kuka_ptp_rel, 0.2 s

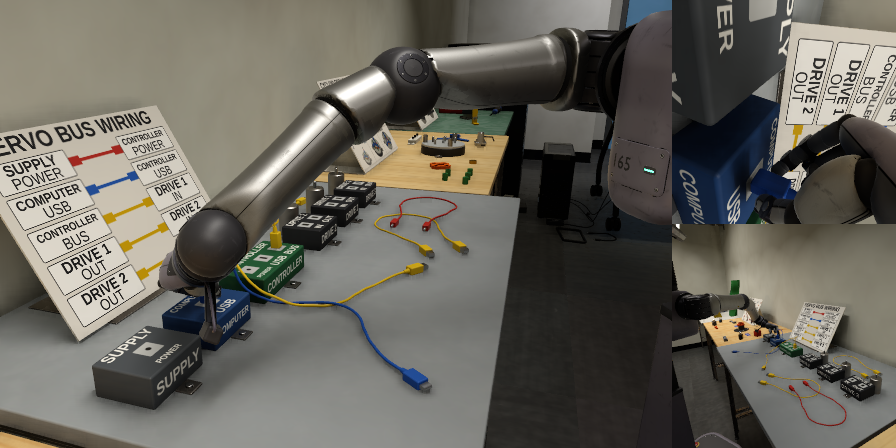R joints 93 -1 33 45 83 83 -117, 604 -187 880, -39 -65 -65, 87 -50 -2, 8, tips 11 26 103, 13 57 106, 6 37 53, -8 36 47. Torso joints 791. Base. Camera 560 538 1209, -18 -93 -31, -98 19 0

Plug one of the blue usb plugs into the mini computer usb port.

PTP_REL {A1 -0.03, A2 -0.02, A3 0.01, A4 -0.07, A5 0.00, A6 0.00, A7 -0.03}
GRIP(12.4)
SET_thumb({thumb_x 0.3, thumb_y -1.8, thumb_z 0.4})
SET_middle({middle_x 0.0, middle_y -1.2, middle_z 5.2})
SET_ring({ring_x 0.0, ring_y -0.7, ring_z 3.2})
